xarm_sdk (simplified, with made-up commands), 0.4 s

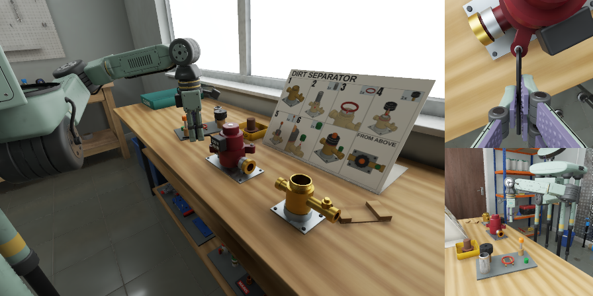R 598 -3 117, 0 0 -100, -66 -75 1, 3. Base. Camera 178 -501 390, 65 61 -45, 65 -75 -7
arm.set_servo_cartesian([598.0, -3.0, 117.0, 179.7, 0.0, -41.0])
arm.set_gripper_position(24)
base.move(0.0, 0.0, 0.0)

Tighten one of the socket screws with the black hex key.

arm.set_servo_cartesian([619.5, 9.7, 117.0, 180.0, 0.1, -73.1])
arm.set_gripper_position(0)
base.move(0.0, -0.1, 0.0)
